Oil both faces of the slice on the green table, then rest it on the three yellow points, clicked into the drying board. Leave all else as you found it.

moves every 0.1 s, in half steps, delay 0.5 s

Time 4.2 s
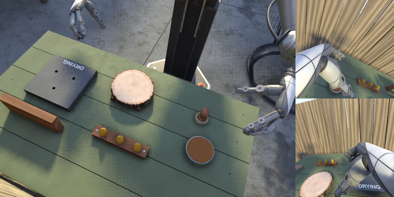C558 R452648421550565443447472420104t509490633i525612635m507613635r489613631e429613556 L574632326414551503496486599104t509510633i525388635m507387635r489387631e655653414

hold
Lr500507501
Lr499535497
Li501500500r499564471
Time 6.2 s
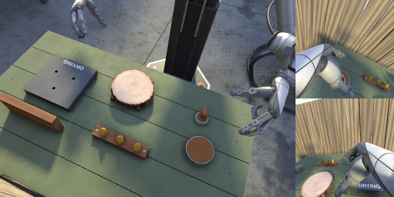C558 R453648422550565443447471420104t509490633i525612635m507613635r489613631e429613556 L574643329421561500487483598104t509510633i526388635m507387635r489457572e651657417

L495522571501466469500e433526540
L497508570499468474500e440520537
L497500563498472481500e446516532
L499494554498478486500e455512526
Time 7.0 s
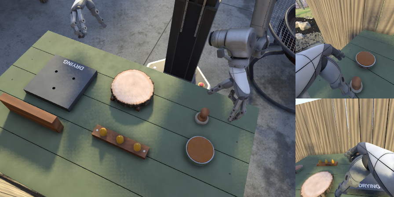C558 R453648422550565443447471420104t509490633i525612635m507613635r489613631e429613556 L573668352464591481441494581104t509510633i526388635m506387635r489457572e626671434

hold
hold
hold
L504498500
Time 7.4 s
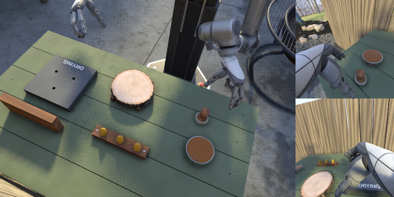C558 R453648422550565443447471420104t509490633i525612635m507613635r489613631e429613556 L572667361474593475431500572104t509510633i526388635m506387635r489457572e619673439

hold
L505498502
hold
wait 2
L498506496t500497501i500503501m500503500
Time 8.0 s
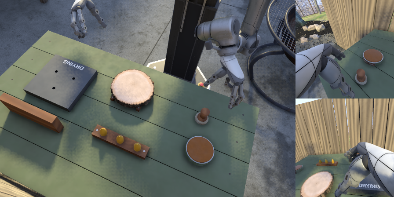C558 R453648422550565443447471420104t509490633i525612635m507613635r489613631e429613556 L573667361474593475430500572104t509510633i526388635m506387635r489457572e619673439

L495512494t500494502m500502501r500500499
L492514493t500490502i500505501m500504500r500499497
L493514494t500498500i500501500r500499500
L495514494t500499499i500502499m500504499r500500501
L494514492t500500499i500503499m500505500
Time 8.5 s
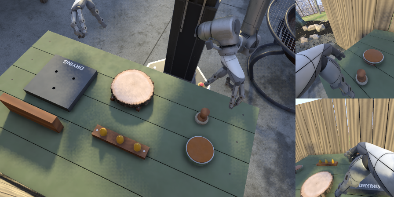C558 R453648422550565443447471420104t509490633i525612635m507613635r489613631e429613556 L573666361474593475430500572104t509510633i526388635m506387635r489457572e619673439

L494514492t500498499m500505500
L495514494t501496500i500505500m500505500
L495514494t501496500i500506500m500505500
L494514492t501495500i500506500m500505500
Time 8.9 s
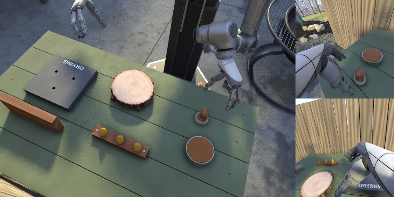C558 R453648422550565443447471420104t509490633i525612635m507613635r489613631e429613556 L571670359474593475430500572095t510503635i526392636m506392635r489456570e618673440

L494514492t501495500i500505500m500505500
L495514494t501495500i500505500m500505500
L495514494t501495500i500505500m500505500
L496514495t500496500i500503500m500502500
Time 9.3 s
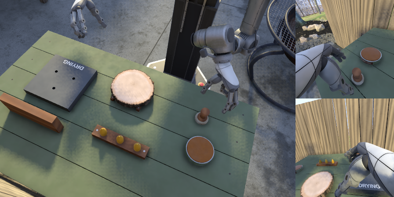C558 R453648422550565443447471420104t509490633i525612635m507613635r489613631e429613556 L569673357474593475430500572086t510500634i526398635m506398635r489456571e618673440

L496514495t500490500i500505500m500505500r500500498e502498495
L495516494t500498500i500503500m501503500r500501500
L495516494t500497500i500505500m501505500r500500501
L496516495t500498500i500502500m500501500r500500501
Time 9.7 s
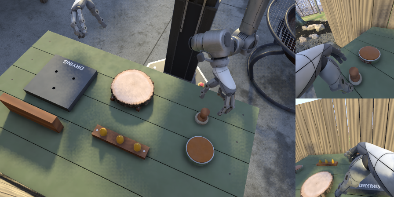C558 R453648422550565443447471420104t509490633i525612635m507613635r489613631e429613556 L568676356474593475430500572075t511495634i526404635m506404635r489456571e617674440

L496516495t500492500i500504500m500503500r500499498
L496516495t500499500r501500500
L496516497t500497500i500505500m500505500r500500501
L496516497t501497500i500505500m500505500
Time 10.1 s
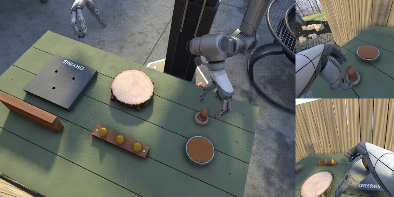C558 R453648422550565443447471420104t509490633i525612635m507613635r489613631e429613556 L566680354474593475430500572062t512487634i526410635m507409635r489457571e617673439

L498516496i500505500m500505500e507498492
L498516496t501495500i500505500m500506500e513496485
L498510496t501493500i500507500m500508500e510498489
L501504497t501491500i500509500m500509500
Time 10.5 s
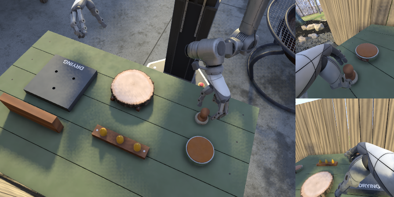C558 R453648422550565443447471420104t509490633i525612635m507613635r489613631e429613556 L564684353474593475430500572054t513484634i526414635m507413635r490457571e617674440

Lt502490500i500511500m500510500
L503500501t502490500i500511500m500511500
L503502501t502490500i500505500m500505500
Lt500502500i500502500m500501500
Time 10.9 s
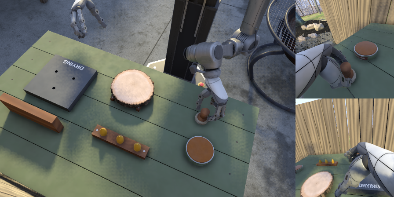C558 R453648422550565443447471420104t509490633i525612635m507613635r489613631e429613556 L563687352474593475430500572042t514479634i526421635m507420635r489456572e619673438

Lt500496498i499503499m500503498r500500499
L502498499t501490496i499506498m500506497r500500497
Lt501484495i499507497m499507497
L501496502t501485496i499506498r500500497
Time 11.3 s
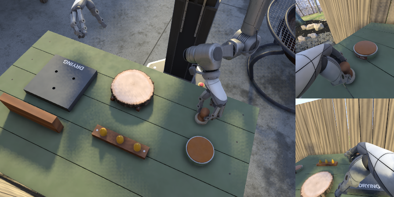C558 R453648422550565443447471420104t509490633i525612635m507613635r489613631e429613556 L563688352474593475430500572021t515468634i526433636m507431636r489456572e619673438

L501494502t501486496i499506498m499507498r500500497
L503494501t501486496r500500497
L503492501t501487496i499507498r500500497
L503488501t501487496r500499497
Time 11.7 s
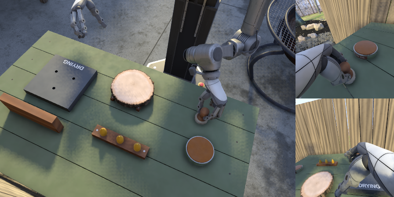C558 R453648422550565443447471420104t509490633i525612635m507613635r489613631e429613556 L563688352474593475430500572018t516468634i526434635m507433635r489456570e619673438

L503478501t501487496r500499497
L503470501t500486496r500499497
L503468501t500487496
L503470501t500487496r500499498
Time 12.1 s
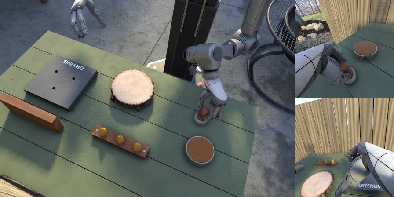C558 R453648422550565443447471420104t509490633i525612635m507613635r489613631e429613556 L563687352474593475430500572017t516466634i526435635m506433635r489456566e618673438

L503482501t500486496
Lt500486496r500498499
L503498501t500487496
Lt500487496
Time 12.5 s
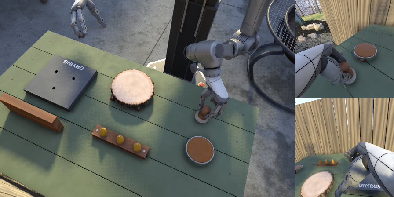C558 R453648422550565443447471420104t509490633i525612635m507613635r489613631e429613556 L563682352474593475430500572017t516466634i526435635m506433635r489455562e617673436

L501496497t500486496
L499484483t500486496e494494472
L494472463502500499500t500486496e484488452
L487472435t500487496e473482433
L484480413502500499500t500487496e466476423
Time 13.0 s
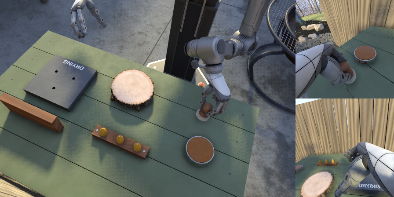C558 R453648422550565443447471420104t509490633i525612635m507613635r489613631e429613556 L563679352474593475430500572017t516467634i526435635m506433635r489453560e616673436

L482490400503500496500t500487496m501507497e466472419
L481498398503500496500t500486496e468468422
L485510412t500486496e477472440
L489522434t500486496e486480460
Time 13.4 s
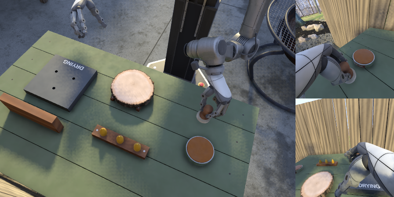C558 R453647422550565443447471420104t509490633i525612635m507613635r489613631e429613556 L562676346475594476430500572017t516467634i526435635m506433635r489453560e614672430

L496526462t499486496
L500524485t500486496
L503516496t500486496
L503506501t500486496
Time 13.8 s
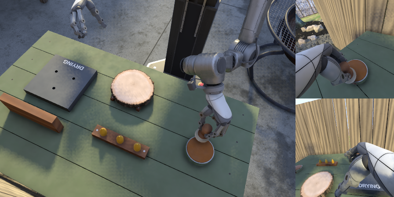C558 R453648422550565443447471420104t509490633i525612635m507613635r489613631e429613556 L558675325477595478430500572017t516467634i526435635m507433635r489453560e607666414

L503504501500500500500t500486496
Lt500486496
L502500504t500486496
L492488515t500486496e506496493
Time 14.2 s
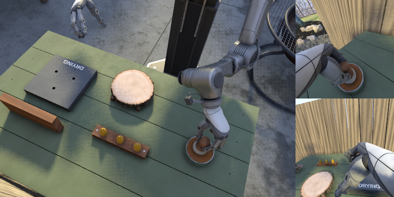C558 R453648422550565443447471420104t509490633i525612635m507613635r489613631e429613556 L556680318477595478430500572017t516467634i526435635m507433635r489453560e606663409

L480474529500502500500t500486496e507494488
L466462549500506500500t500486496e497498495
L453460564500512500500t500486496e484504508
L444470575500520500500t500486496e482508519
L440484579502528499500t500486496e489512525
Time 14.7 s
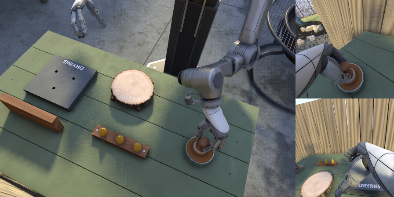C558 R453648422550565443447471420104t509490633i525612635m507613635r489613631e429613556 L556680318477595478430500572017t516467634i526435635m507433635r489453560e606663409

L439494582503532501500t500486496e493512528
L439498582501534502500t500486496e496512529
L440500579501534502500t500486496e495510527
L439500582502536499500t500486496e493510523
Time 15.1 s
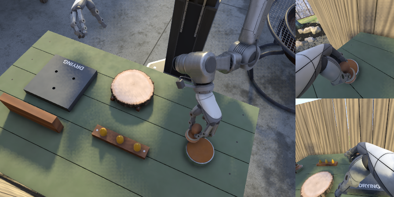C558 R453648422550565443447471420104t509490633i525612635m507613635r489613631e429613556 L547672329476595478435501576017t516467634i526435635m507433635r489453560e605663409

L439498582500536500500t500486496e491508519
L438498580501534502500t500486496e489508518
L438502580501532502500t500486496e486506518
L442504578503528501500t500486496e482504517
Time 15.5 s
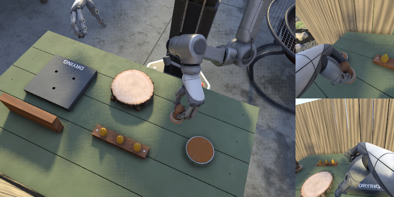C558 R453648422550565443447471420104t509490633i525612635m507613635r489613631e429613556 L534671346471595485454501589017t516467634i526435635m507433635r489453560e604666414

L447512571503518501500t500486496e478506524
L455520561501508502500t500486496e477506526
L472524540t500486496
L485522516t500486496
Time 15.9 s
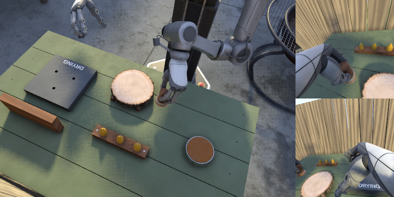C558 R453648422550565443447471420104t509490633i525612635m507613635r489613631e429613556 L520671363469595492477501597017t516467634i526435635m507433635r489453560e602668419

L485516483t500486496
L476506458t500486496
L464500451t500486496
L450500455t500486496
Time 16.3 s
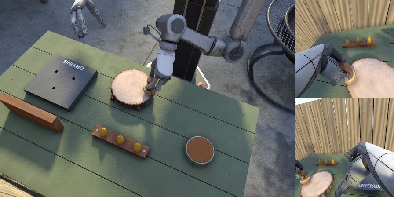C558 R453648422550565443447471420104t509490633i525612635m507613635r489613631e429613556 L509675378468595496489500599017t516467634i526435635m507433635r489453560e598669424

L439500469t500486496m499506498e448476469
L434500482t500486496
L432500501t500486496e447476481
L435500517t500486496e456474472
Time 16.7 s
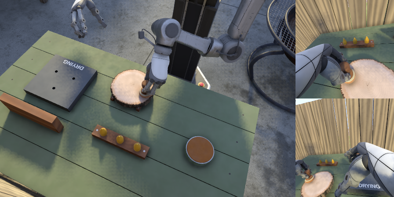C558 R453647422550565443447471420104t509490633i525612635m507613635r489613631e429613556 L504678373468595496488500599017t516467634i526435635m507433635r489453560e595668423

L441500534t500486496e466472465
L450500548t500486496e471472467
L464500559t500486496e477476473
L476500566t500487496i498507498e484482479
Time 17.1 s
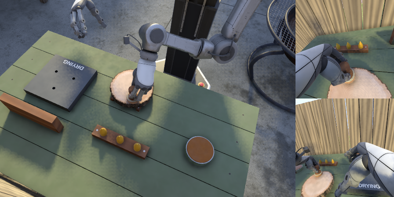C558 R453648422550565443447471420104t509490633i525612635m507613635r489613631e429613556 L491678367468595497488500599017t516467634i526435635m506433635r489453560e585664417

L492500568t500487496m500507498e490490489
L506498559t499487496e499494489
L523488525t499487496e513494481
L539478484t499487496
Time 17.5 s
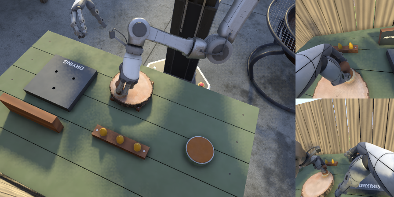C558 R453648422550565443447471420104t509490633i525612635m507613635r489613631e429613556 L478678376468595496488500599016t516466634i526435635m506433635r489453560e576657410

L559472452502494499500t499487496
L574474437502488499500t499487496
L581482431500484500500t499486496e554502475
L582492431500478500500t499486496e555500476
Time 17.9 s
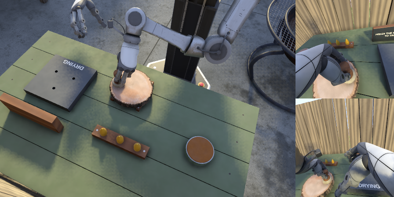C558 R453648422550565443447471420104t509490633i525612635m507613635r489613631e429613556 L477677387468595496488501599017t516466634i526435635m507433635r489453560e575655408

L584498430500476500500t499486496e553502482
L583498428500476500500t499487496e550502485
L583498428499476498500t499487496e545506497
L584498430499476498500t499486496
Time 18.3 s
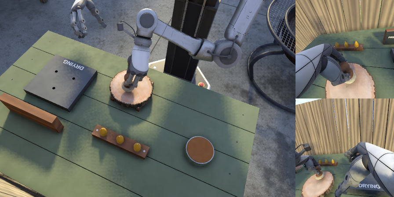C558 R453648422550565443447471420104t509490633i525612635m507613635r489613631e429613556 L490672377468595495483499599017t516467634i525435635m507433635r489453560e583656403

L582500431497476499500t499486496
L584498430497474499500t499487496
L584498430500474500500t499487496e540494486
L583498428500476500500t499487496e540490481
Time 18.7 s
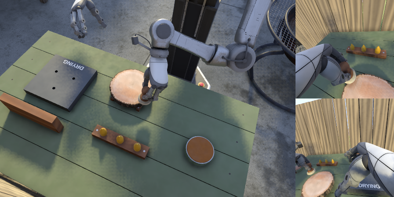C558 R453648422550565443447471420104t509490633i525612635m507613635r489613631e429613556 L507672361469595490467499594017t516467634i525435635m507433635r489453560e595656399

L582500429499476498500t499487496e536488483
L582500429497476499500t499487496e533488487
L582504431498478501500t498486496e536488488
L581510433500482500500t498486496e537490489
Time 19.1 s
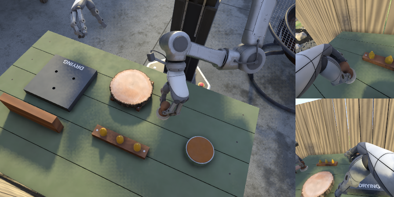C558 R453648422550565443447471420104t509490633i525612635m507613635r489613631e429613556 L525672346472595484450500587017t516467634i525435635m507433635r489453560e604657399

L570522443500488500500t498487496e536492492
L554532455t498487496
L536532472t498487496
L516526488t498486496
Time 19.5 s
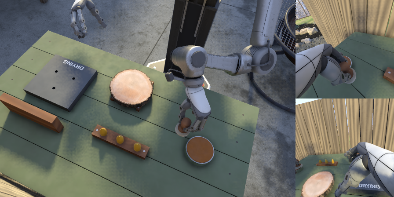C558 R453648422550565443447471420104t509490633i525612635m507613635r489613631e429613556 L542672330475595479436500577017t516467634i525435635m507433635r489453560e613655395

L508514498t498487496
Lt498486496
Lt498486496m500506498
Lt498486496
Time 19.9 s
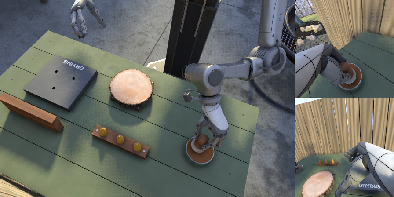C558 R453648422550565443447471420104t509490633i525612635m507613635r489613631e429613556 L555678318476595478431499572017t516467634i525435635m507433635r489453560e621653394

L499502503t498486496
L486488513t498486496
L468472526t498486496
L445458543500506500500t498486496e462498494
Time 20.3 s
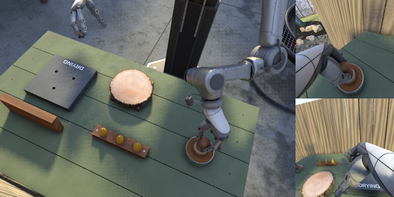C558 R453648422550565443447471420104t509490633i525612635m507613635r489613631e429613556 L557680317476595478431500572017t516467634i525435635m507434635r489453560e622654395

L427458556500512500500t498486496e455498493
L417470563500518500500t498486496e453500498
L411488566500524500500t498486496e453504504
L411496566500526500500t497486496e457504507
L412498567500528500500t497486496e455504508
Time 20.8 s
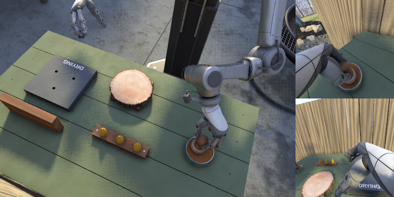C558 R453648422550565443447471420104t509490633i525612635m507613635r489613631e429613556 L553677320476595478431500572017t516467634i525435635m507433635r489453560e620654395

L412498567501528502500t497486496e455504508
L412498567501528502500t497486496e452502507
L411498566501528502500t497486496e450500506
L411498566501528502500t497486496e448498507
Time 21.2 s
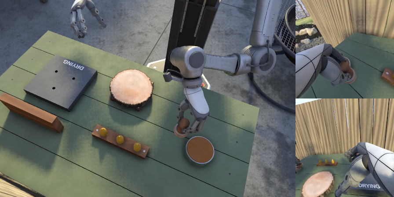C558 R453648422550565443447471420104t509490633i525612635m507613635r489613631e429613556 L536672332474595481440500580017t516467634i525435635m507433635r489453560e610654395

L412498567500528500500t497486496e446496508
L412498567500526500500t497486496e444492508
L414498567501526502500t497486496e443490511
L415500564501524502500t497486496e444490513
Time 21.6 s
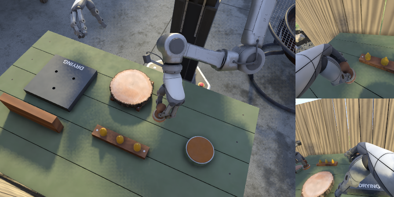C558 R453648422550565443447471420104t509490633i525612635m507613635r489613631e429613556 L517672347471595486457500590017t516467634i525435635m507433635r489453560e601655396

L421510559501518502500t497486496e442492518
L430520553501510502500t497486496e447496523
L455526536t497487496
L478524524t497487496
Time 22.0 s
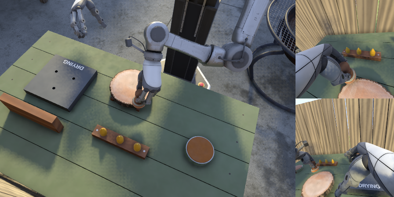C558 R453648422550565443447471420104t509490633i525612635m507613635r489613631e429613556 L497672361469595492476501597017t516467634i525435635m507433635r489453560e589654398

L489514534t497486496
L494504554t497486496
L503500567t497487496e493512528
L515500570t496487496e503508512
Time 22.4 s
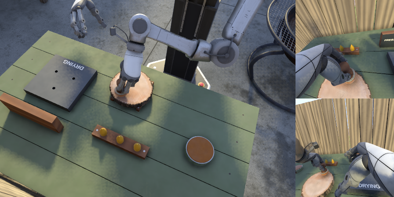C558 R453648422550565443447471420104t509490633i525612635m507613635r489613631e429613556 L479674374468595496489500599017t516467634i525435635m507433635r489453560e577653402

L532500564t496487496e517506499
L548502555t496487496e527514501
L560502543t496487496e538520506
L567500530t496487496
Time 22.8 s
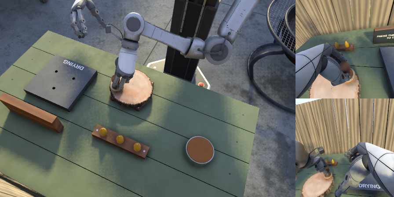C558 R453647422550565443447471420104t509490633i525612635m507613635r489613631e429613556 L475677381468595496489500599017t516467634i525435635m507433635r489453560e574654407

L573500514t496487496
L575502496t496487496
L571502478t496487496e565506483
L565500461t496487496e563498475
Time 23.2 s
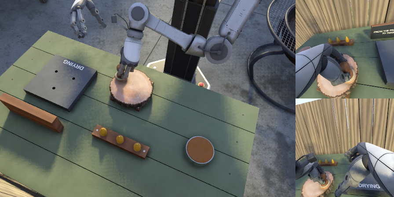C558 R453648422550565443447471420104t509490633i525612635m507613635r489613631e429613556 L481677395467594496489501599017t516467634i525435635m507433635r489453560e577657408

L552500447t496486496e555498481
L542502438t496486496e544498486
L526500437t496486496
L516498435t496486496
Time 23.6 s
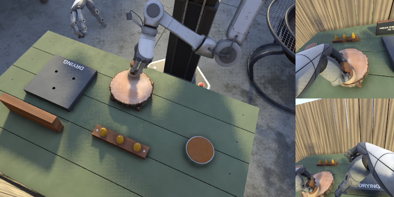C558 R453648422550565443447471420104t509490633i525612635m507613635r489613631e429613556 L495677398467594496489500599017t516467634i525435635m507434635r489453560e589661409

L519490442t496486496
L530478451500498500500t496486496
L546470443498492501500t496486496e532484474
L559472433498484501500t496486496e536482474
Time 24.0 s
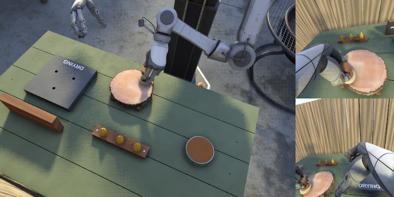C558 R453648422550565443447471420104t509490633i525612635m507613635r489613631e429613556 L506678389468595497489500599017t516467634i525435635m507434635r489453560e601661405

L566482423500476500500t496486496e535486481
L567492420500470500500t496486496e528492489
L568498418500466500500t496486496e525494493
L568500419497466499500t495486496e523492492
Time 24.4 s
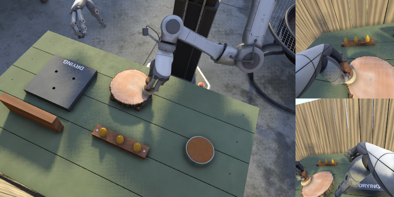C558 R453648422550565443447471420104t509490633i525612635m507613635r489613631e429613556 L510676376468595497489499599017t516467634i525435635m507434635r489453560e606658400

L568498419497466499500t495486496e517490490
L567498420500466500500t495486496e515490489
L567498418500464500500t495486496e509488487
L566500419497466499500t495486496e508486485
